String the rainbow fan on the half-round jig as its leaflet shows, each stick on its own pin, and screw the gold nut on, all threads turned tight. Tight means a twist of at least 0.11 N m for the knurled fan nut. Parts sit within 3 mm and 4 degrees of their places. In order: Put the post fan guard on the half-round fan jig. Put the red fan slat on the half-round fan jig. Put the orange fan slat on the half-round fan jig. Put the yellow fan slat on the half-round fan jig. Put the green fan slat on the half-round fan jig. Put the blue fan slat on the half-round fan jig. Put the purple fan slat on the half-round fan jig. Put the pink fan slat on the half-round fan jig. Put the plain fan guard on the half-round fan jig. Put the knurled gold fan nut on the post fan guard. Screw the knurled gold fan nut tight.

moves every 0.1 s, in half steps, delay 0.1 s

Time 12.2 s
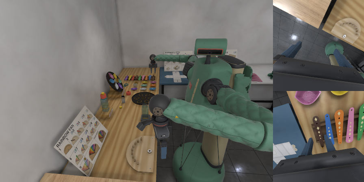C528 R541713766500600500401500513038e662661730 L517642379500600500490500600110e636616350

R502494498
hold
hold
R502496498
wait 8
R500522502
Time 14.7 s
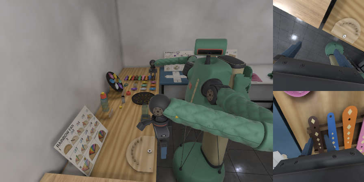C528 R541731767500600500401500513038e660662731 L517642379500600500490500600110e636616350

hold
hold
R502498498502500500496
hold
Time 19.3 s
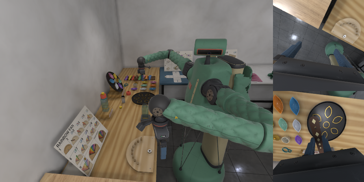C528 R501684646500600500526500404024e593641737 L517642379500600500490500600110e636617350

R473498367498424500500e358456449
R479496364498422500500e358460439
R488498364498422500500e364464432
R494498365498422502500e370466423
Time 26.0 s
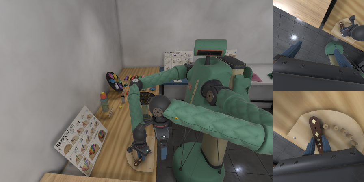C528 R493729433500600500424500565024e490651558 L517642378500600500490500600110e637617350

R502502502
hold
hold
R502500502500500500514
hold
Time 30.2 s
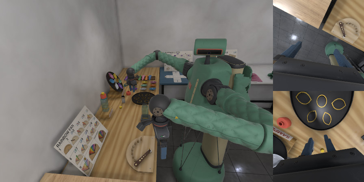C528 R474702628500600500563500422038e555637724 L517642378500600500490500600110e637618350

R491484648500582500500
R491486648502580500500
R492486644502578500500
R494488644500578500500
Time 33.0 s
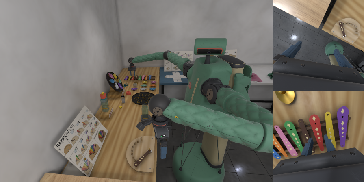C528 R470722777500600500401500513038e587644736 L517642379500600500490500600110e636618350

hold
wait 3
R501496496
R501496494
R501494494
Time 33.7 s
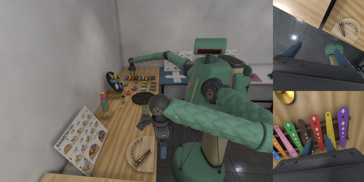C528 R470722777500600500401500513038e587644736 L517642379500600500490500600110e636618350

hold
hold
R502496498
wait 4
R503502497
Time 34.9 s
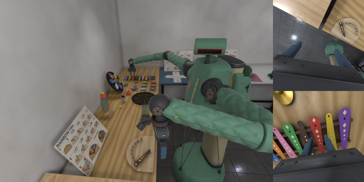C528 R469726776500600500401500513038e587644736 L517642379500600500490500600110e636618350

R502518498
R502514498
R502510498
R502504498
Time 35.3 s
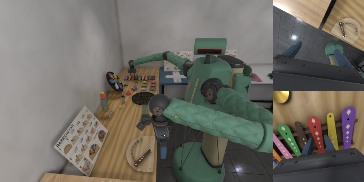C528 R469730776500600500401500513038e586645735 L517642379500600500490500600110e636618350

R502502498
hold
hold
R502494498500500500496
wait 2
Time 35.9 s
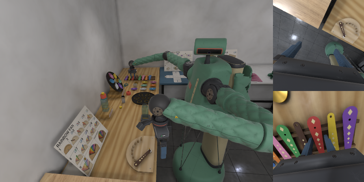C528 R469731776500600500401500513038e585645735 L517642379500600500490500600110e636618350

hold
R502496498500500500496
hold
R500496498500500500496
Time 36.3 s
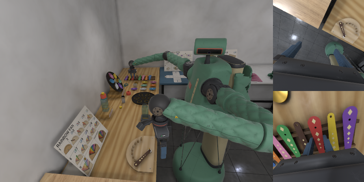C528 R470731776500600500401500513031e585645735 L517642379500600500490500600110e636618350

hold
hold
R502490498
R502484498
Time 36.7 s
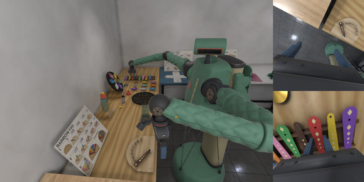C528 R469731776500600500401500513030e585645735 L517642379500600500490500600110e636618350

R502476498
R502470498
R502466498
R502468498
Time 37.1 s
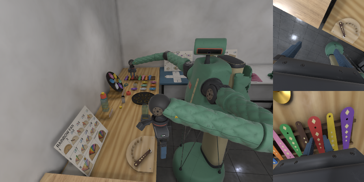C528 R469727776500600500401500513030e586645735 L517642379500600500490500600110e636618350

R500476498
R500484498
R502488498
R502492498
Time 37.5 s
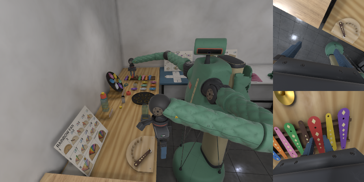C528 R469723776500600500401500513030e587644736 L517642379500600500490500600110e636618350

hold
hold
R502482492502498500500
R502468482502494500500
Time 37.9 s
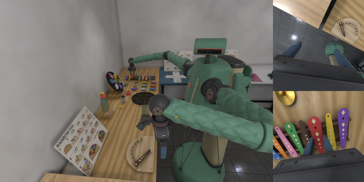C528 R469722776500600500401500513030e587644736 L517642379500600500490500600110e636618350

R505458460500488502500
R508454436498482500500
R510446412500474500500
R506438391500466500500
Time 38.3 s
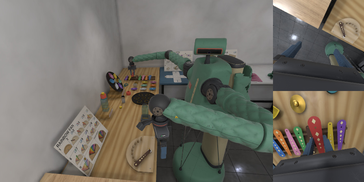C528 R470714766500600500400500502030e592643737 L517642379500600500490500600110e636618350

R508438381498460500500
R509440377498456500500
R510444373498452500500
R510448373498450500500
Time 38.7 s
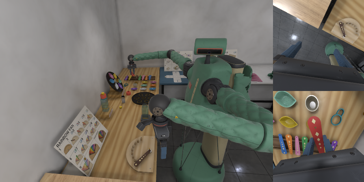C528 R471701740499600501404500471030e598642738 L517642379500600500490500600110e636617350

R509452371498446500500
R509456371498444498500
R508460366500442498500
R510464367500440500500
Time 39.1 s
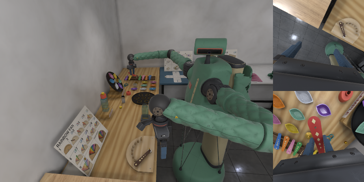C528 R472691712500600501423500436030e597641738 L517642379500600500490500600110e636617350

R510468363498436500500
R510472363498436500500e447492488 Le497486503
R510478367498436500500
R509476350498426500500
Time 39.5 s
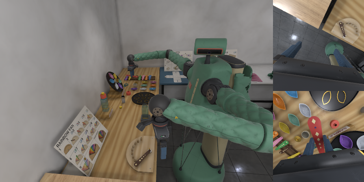C528 R474686685500600501458500409030e590641736 L517642379500600500490500600110e636617350

R510482355500426500500
R510488367498430500500
R510490367498430500500e415488468
R510490365500428500500
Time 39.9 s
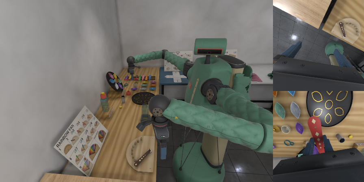C528 R475682653500600500513500401030e576639733 L517642378500600500490500600110e636617350

R510490365500426500500
R510494367498428500500
R510494363498426500500e396490444
R510494367500426500500e395486437
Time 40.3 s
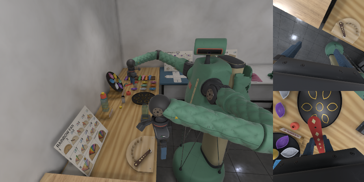C528 R477681623500600500564500423030e556637724 L517642378500600500490500600110e636618350

R510494365500424500500e392486426
R510496365498424500500e391492418
R509496369498428500500e397494413
R509498369498428500500e397496403
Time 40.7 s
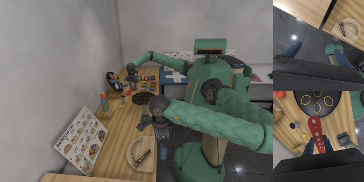C528 R478680593500600500595500470030e534634710 L517642378500600500490500600110e637618350

R512500367500426500500e399498395
R510498367498426500500e405500392
R512504367498426500500e411504386
R512504367498428500500e417506379
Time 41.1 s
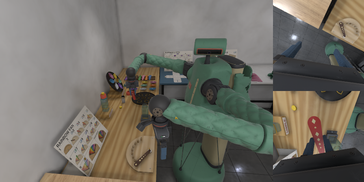C528 R479681564501600500597499525030e512632689 L517642378500600500490500600110e637618350

R510504365500430502500e422508374
R510504367498432502500e431510370
R511508371498434500500e441508372
R509512369498434500500
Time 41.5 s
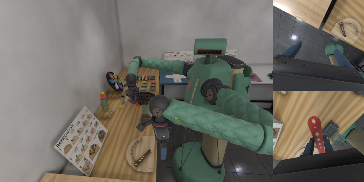C528 R481683534500600500571500571030e496633663 L517642378500600500490500600110e637618350

R509516371498436502500
R509520369498436502500
R511522371500440502500
R510526373500444502500
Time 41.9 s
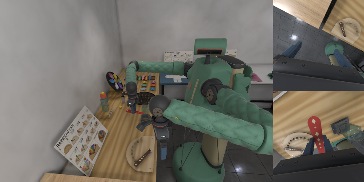C528 R482687505500600500529500596030e486635634 L517642378500600500490500600110e637618350

R510532375498446502500
R510538375498446500500e494520365
R508542375500448500500e500522365
R507542379500452502500
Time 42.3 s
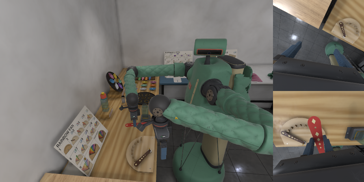C528 R484695476501600501488499599030e482639606 L517642378500600500490500600110e637617350

R508546383498456502500
R508548391498462502500
R505544407498470502500
R504540419498474502500
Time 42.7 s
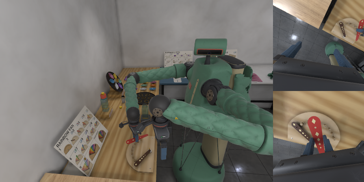C528 R485706450501600501457500590030e484645580 L517642378500600500490500600110e637617350

R503536439500480502500
R502532453500486502500
R501528469498490502500
R502526484498494500500
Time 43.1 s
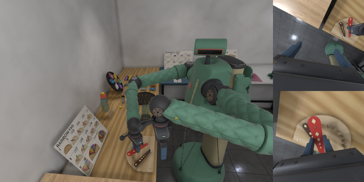C528 R485714437500600500445500584030e488649565 L517642378500600500490500600110e637617350

R501522496
R502518500
R502512502
R502508502
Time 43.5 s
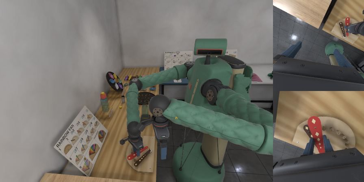C528 R485719435500600500443500582030e489652562 L517642378500600500490500600110e637617350

R502504502
R502502502
hold
hold
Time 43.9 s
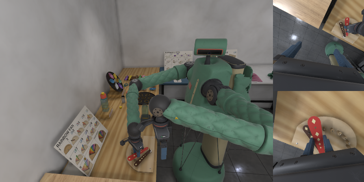C528 R485721435500600500444500583030e489653562 L517642378500600500490500600110e637617350

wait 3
R503498505
R503498507
hold
hold
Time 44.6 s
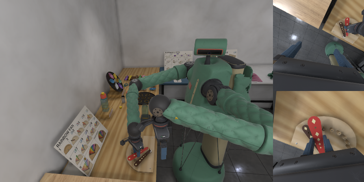C528 R485721436500600500444500583030e489653563 L517642378500600500490500600110e637617350

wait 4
R505496503500498500500
R511496505
R517496506
R519498508
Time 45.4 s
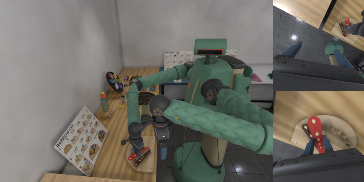C528 R487721436500600500443500582030e489653563 L517642378500600500490500600110e637617350

R517500508
R513502505
R508502502
R504502501
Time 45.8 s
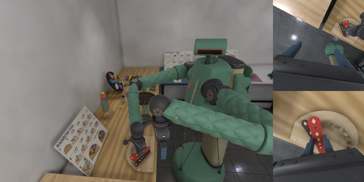C528 R490722437500600500443500582030e488654564 L517642378500600500490500600110e637617350

R502502502
R502502502
R502502502
R502502502
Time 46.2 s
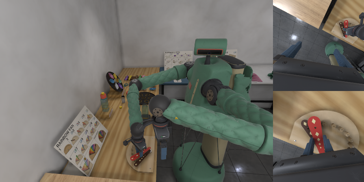C528 R490723437500600500443500582030e488654564 L517642378500600500490500600110e637617350

R502502502
R502502502
hold
hold
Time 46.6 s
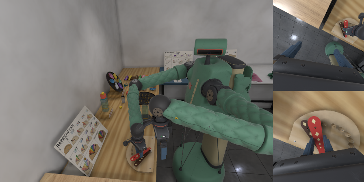C528 R490724437500600500443500582030e489655564 L517642378500600500490500600110e637617350

hold
R502502502
R502510502
R502512502
R502508502
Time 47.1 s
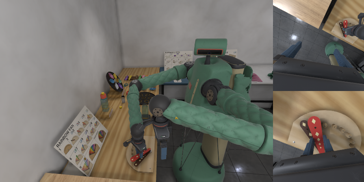C528 R490726437500600500443500582030e489656564 L517642378500600500490500600110e637617350

R503506503
R504504501
R502502500
R502502502
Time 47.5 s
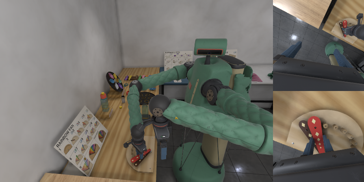C528 R490728437500600500443500582030e489657563 L517642378500600500490500600110e637617350

R502502502
R502500502500500502510
R502498502500500502508
hold
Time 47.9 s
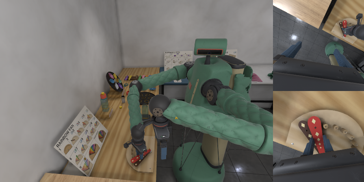C528 R490728437500600500443500582036e489657563 L517642378500600500490500600110e637617350

hold
hold
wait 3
R502484502
R502470502
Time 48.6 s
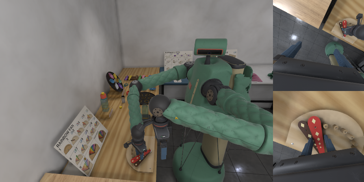C528 R490728437500600500443500582038e489657563 L517642378500600500490500600110e637617350

R502460502
R500460508500502500500
R496460528500508500500
R491462549500514500500
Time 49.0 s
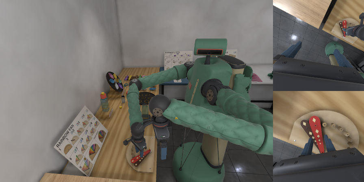C528 R490722438500600500443500582038e488653564 L517642378500600500490500600110e637617350

R484458578500522500500
R481456602500530500500
R477454622500540498500
R476454632500546498500
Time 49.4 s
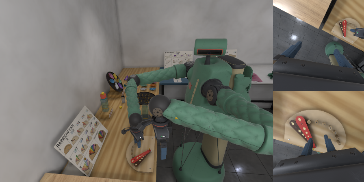C528 R486713453499600500457500590038e484648580 L517642378500600500490500600110e637617350

R476458634500548500500
R475464638502552500500
R477470638502556498500
R479472639500558498500
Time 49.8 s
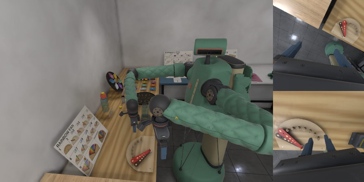C528 R481705482499600500492500600038e482644609 L517642378500600500490500600110e637617350

R480476645500564500500
R481482645500566500500
R484488642500566498500
R484492644500568498500
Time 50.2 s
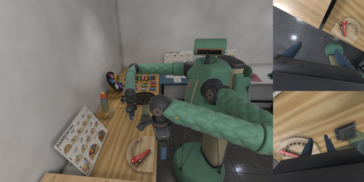C528 R477700512499600500538501593038e486642639 L517642378500600500490500600110e637618350

R486496642502570500500
R489498639502572500500
R490498645500576500500e562500616
R493500642500574498500e567500612
